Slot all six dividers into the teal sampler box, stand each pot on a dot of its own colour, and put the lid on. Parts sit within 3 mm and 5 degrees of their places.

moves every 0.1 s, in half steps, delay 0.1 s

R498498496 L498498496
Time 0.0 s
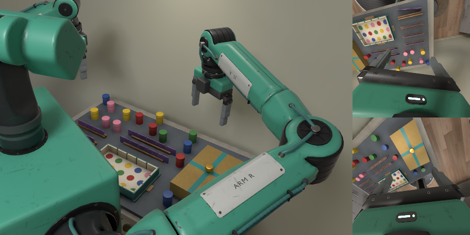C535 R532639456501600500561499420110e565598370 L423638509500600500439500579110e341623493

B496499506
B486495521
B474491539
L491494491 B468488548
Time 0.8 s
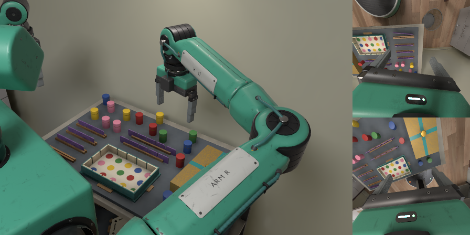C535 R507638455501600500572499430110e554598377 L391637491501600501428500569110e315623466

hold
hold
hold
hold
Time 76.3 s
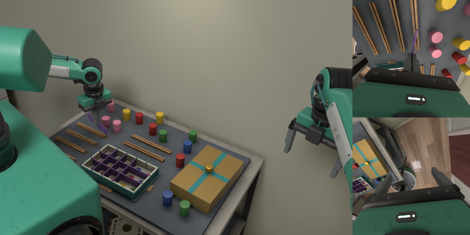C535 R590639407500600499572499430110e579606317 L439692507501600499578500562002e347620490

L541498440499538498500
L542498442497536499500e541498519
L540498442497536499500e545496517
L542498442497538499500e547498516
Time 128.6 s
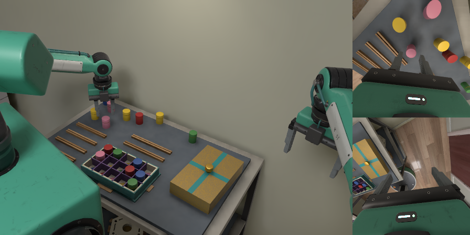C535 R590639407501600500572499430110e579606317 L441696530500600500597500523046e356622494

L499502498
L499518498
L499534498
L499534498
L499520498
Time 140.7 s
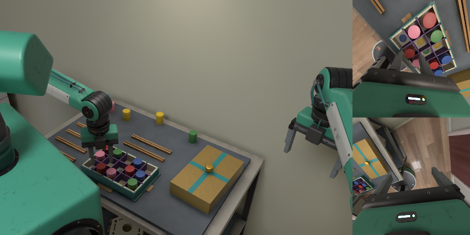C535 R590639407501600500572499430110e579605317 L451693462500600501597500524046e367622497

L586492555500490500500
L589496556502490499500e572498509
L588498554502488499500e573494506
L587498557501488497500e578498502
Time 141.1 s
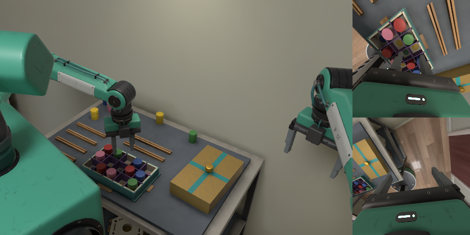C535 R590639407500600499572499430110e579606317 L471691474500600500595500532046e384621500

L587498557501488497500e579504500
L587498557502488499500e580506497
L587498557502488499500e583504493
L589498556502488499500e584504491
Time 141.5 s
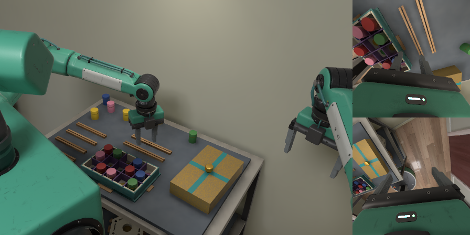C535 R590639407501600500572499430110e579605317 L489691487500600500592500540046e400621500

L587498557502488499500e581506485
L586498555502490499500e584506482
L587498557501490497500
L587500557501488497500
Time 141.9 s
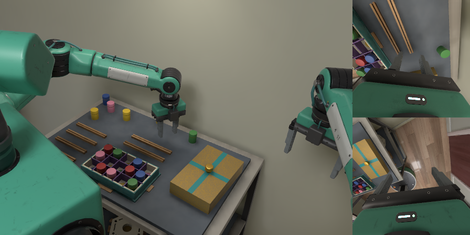C535 R590639407501600500572499430110e579605317 L505691497500600500589500546046e413622498

L584504554502488499500
L572510547502490499500
L553514535502492499500
L530518522
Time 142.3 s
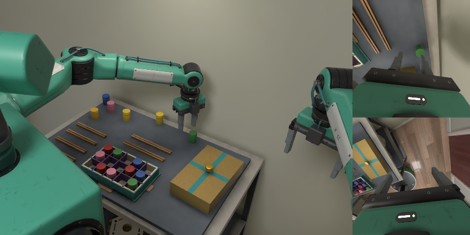C535 R590639407500600500572499430110e579606317 L523692508500600500585500553046e431625491

L511518510
L502510504e514506492
Le508496494
hold
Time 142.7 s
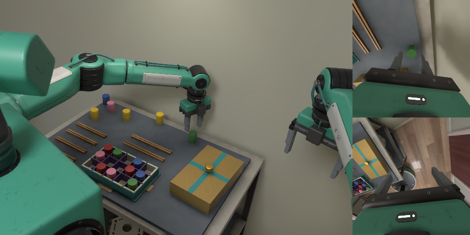C535 R590639407500600500572499430110e579606317 L527695511500600500584500555046e437626488

L497498499
hold
hold
L499506498
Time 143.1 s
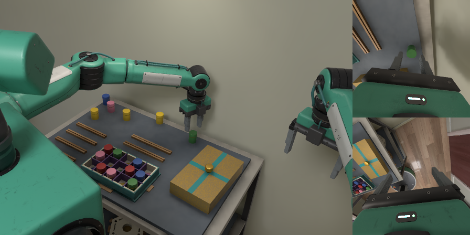C535 R590639407500600500572499430110e579605317 L528695511500600500584500555046e437626488

L500514496
L500522496
L499526498
L497522499
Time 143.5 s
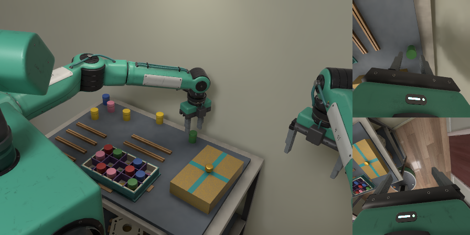C535 R590639407500600500572499430110e579605317 L528698511500600500584500555046e438628488

L497514499
L497506499
hold
hold
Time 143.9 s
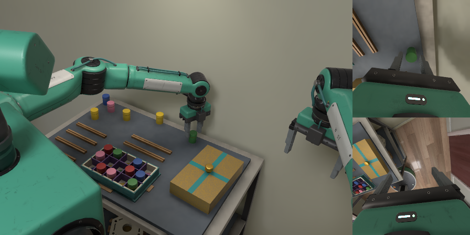C535 R590639407500600500572499430110e579605317 L528702511500600500584500555046e438630488

L499498498500500500478
hold
hold
hold
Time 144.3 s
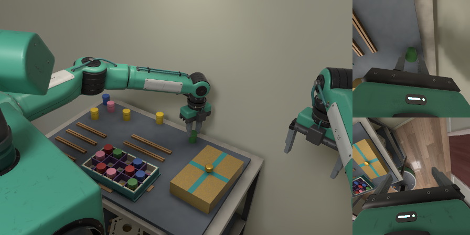C535 R590639407500600500572499430110e579605317 L528702511500600500584500555030e439630487

L496486500
L496466500
L490442493500502500490
L477426482500506500500
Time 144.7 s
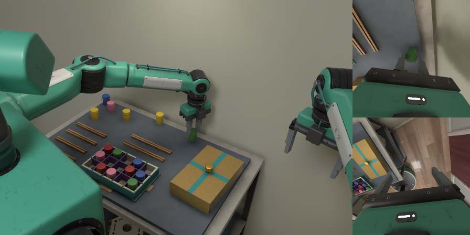C535 R590639407500600500572499430110e579605317 L528696511500600500584500554030e437627488

L456430470500508500500e451458527
L433446454500510500500
L417468443498512501500
L410486437498514501500
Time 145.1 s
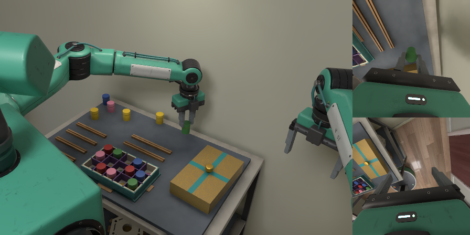C535 R590639407500600500572499430110e579606317 L518685503500600501587499549030e427621493

L409498436498514501500e419492524
L410500433498512501500
L410500433498512501500
L409502434498514501500
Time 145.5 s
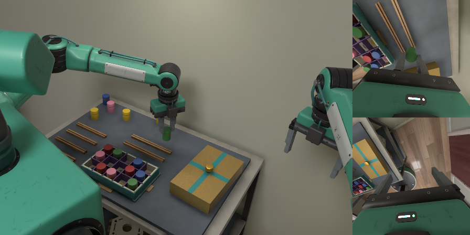C535 R590639407500600500572499430110e579605317 L500684490501600501591499541030e409618498

L409500436498514501500e429498508
L409500436498514501500e436498505
L409500434499512503500e434500504
L409500434498512501500e436500500
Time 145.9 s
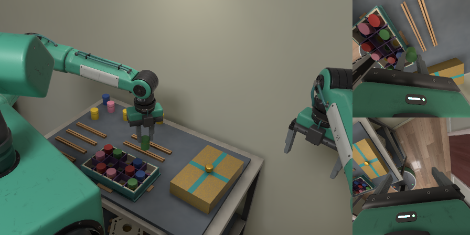C535 R590639407500600500572499430110e579605317 L479684475501600501595499531030e390618500

L416506439498512501500
L432506452498510501500
L451512465499508503500
L473514479
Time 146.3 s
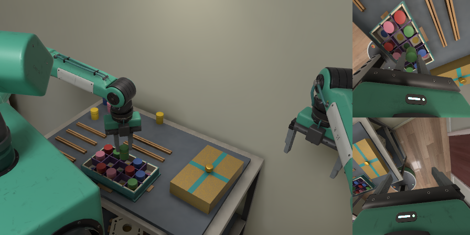C535 R590639407500600500572499430110e579606317 L466686466501600501597499525030e380619500

L486510489
hold
hold
hold
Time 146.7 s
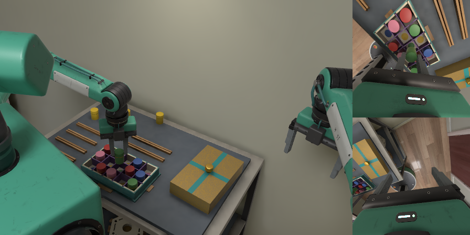C535 R590639407500600500572499430110e579606317 L464688464500600500597500523030e378620500

L499524498
L500546496
L500558496
L499554498e507522501
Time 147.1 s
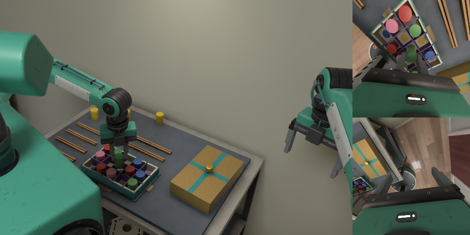C535 R590639407500600500572499430110e579606317 L464696463500600500597500523030e380624500

L497538499e509512500
L497520499502500499516
hold
hold
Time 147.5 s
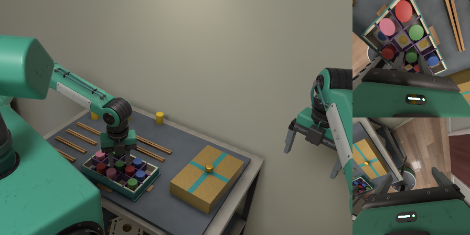C535 R590639407500600500572499430110e578606317 L464701464500600501597500523046e380625500

hold
L499494498
L500470500
L499446507
L499446536499498498500
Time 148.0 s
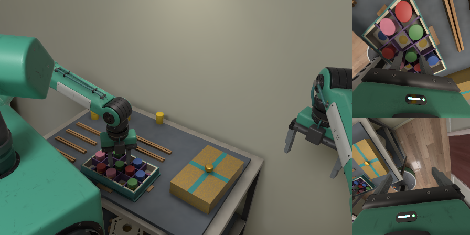C535 R590639407500600500572499430110e578606318 L464698464500600501597499523046e379623500

L495464566500494500500
L495482590500492500500
L494492599500490500500e474494496
L496496603500490500500e479492496
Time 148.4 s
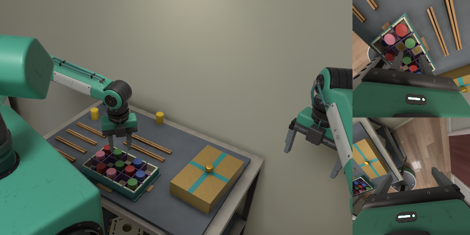C535 R590639407500600500572499430110e578606317 L463691476500600501596500527046e374621499

L493498602500490500500
L493500600500490500500
L495498601502490499500
L495498601502490499500
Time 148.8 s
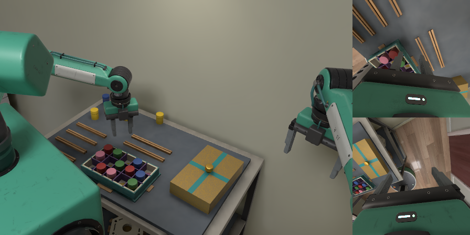C535 R590639407500600500572499430110e579606317 L462691497500600500594500534046e370621498

L495498601502490499500
L495498601502490499500e519498503
L495498601503490501500
L495498601503490501500
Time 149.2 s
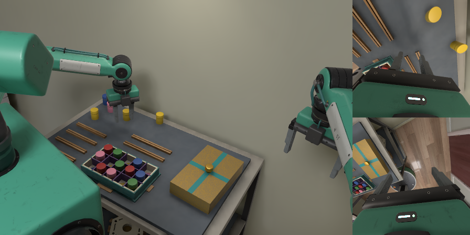C535 R590639407501600500572499430110e579605317 L461691519501600500592500540046e370621498

L495504596502492499500
L496510583502492499500
L497516561502494499500
L498518534
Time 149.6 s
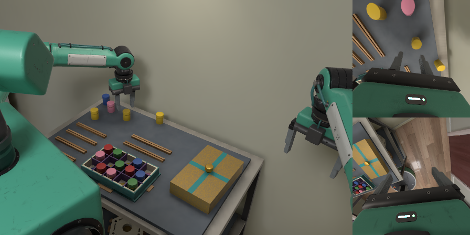C535 R590639407501600499572499430110e579605317 L460692539500600500589500546046e376622499

L500514515
L501508502
L499502498
L499498498500498500500
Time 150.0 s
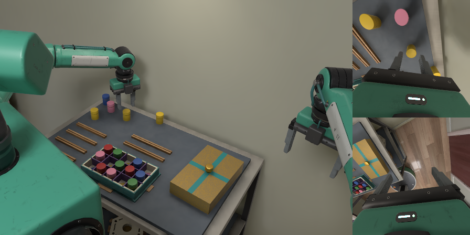C535 R590639407501600500572499430110e579605317 L460696544501600500588499547046e378624500

L499498498
hold
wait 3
L500496496
hold
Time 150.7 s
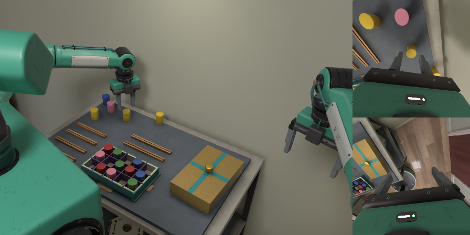C535 R590639407500600500572499430110e579605317 L460696544501600500588499548046e378624500

hold
hold
L501518497e514502502
L500536496
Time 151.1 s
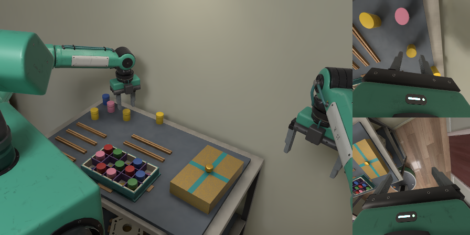C535 R590639407500600499572499430110e579605317 L460696544501600500588499548046e378624500

L500534496
L499518498
hold
hold
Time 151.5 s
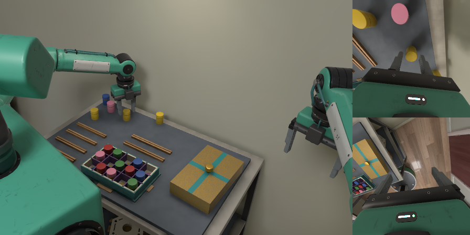C535 R590639407500600500572499430110e578606317 L461702543501600500588499548046e379626500

L499498498
L499498498501500502478
hold
hold
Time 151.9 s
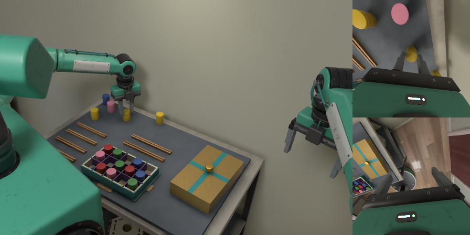C535 R590639407500600500572499430110e578606317 L461702543500600500588500548031e380626500

L499498498
L499486498
L499466498
L501442487499502498490
L504426470499506498500
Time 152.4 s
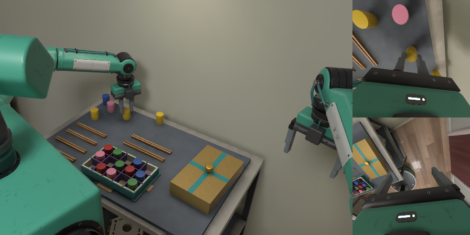C535 R590639407500600499572499430110e578606317 L461700543500600501588500548030e379625500

L506428445500508500500
L509446417500510500500e481474497
L510468397500510500500
L513484389498512501500
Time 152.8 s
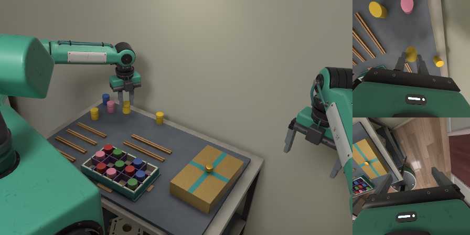C535 R590639407500600499572499430110e579605317 L462685530501600501591499542030e373618499

L512498385498512501500
L512500387498512501500
L512500387498512501500e512494501
L514498386498512501500
